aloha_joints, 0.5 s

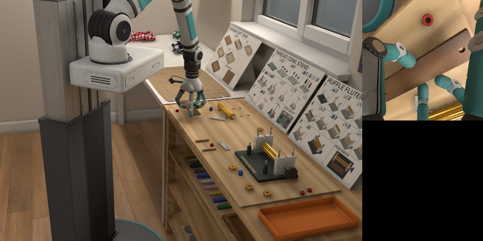R joints -77 55 103 0 21 37, 173 490 43, 0 1 -100, 77 64 0, 40, tips 0 -29 132, 104 -34 137, 15 22 132, -15 22 133, -113 -37 129. Torso joints 766. Base. Camera 838 -1255 792, -35 85 -40, 92 39 3
[-1.342, 0.952, 1.806, 0.002, 0.375, 0.646, 0.25, 0.000, -0.029, 0.132, 0.104, -0.034, 0.137, 0.015, 0.022, 0.132, -0.015, 0.022, 0.133, -0.113, -0.037, 0.129, 0.766, 0.000, 0.000, 0.000]

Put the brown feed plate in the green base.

[-1.106, 0.667, 2.038, -0.002, 0.433, 0.423, 0.16, 0.000, -0.021, 0.128, 0.106, -0.034, 0.136, 0.013, 0.017, 0.129, -0.012, 0.016, 0.129, -0.113, -0.037, 0.129, 0.766, 0.000, 0.000, 0.000]
